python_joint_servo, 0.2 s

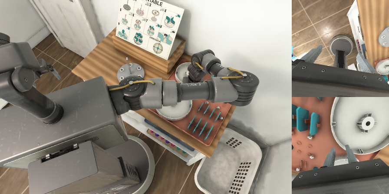R joints 83 115 -106 122 -70 -9 119, 156 -600 76, 0 0 -100, 39 92 0, 32. L joints 122 19 -94 131 -74 27 -155, 371 110 311, 0 0 -100, 0 -100 0, 110. Torso joints 754. Base. Camera -242 -226 1003, 44 -11 -89, -35 -93 -6
right.servo_j([1.454, 1.999, -1.851, 2.133, -1.216, -0.158, 2.072])
right.gripper.move(0.032)
left.servo_j([2.125, 0.323, -1.634, 2.288, -1.295, 0.467, -2.697])
left.gripper.move(0.110)
torso.move(0.754)
base.move(0.000, 0.000, 0.000)

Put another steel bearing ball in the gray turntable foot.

right.servo_j([1.428, 2.108, -1.840, 2.033, -1.188, -0.107, 1.944])
left.servo_j([2.127, 0.323, -1.633, 2.287, -1.295, 0.469, -2.698])
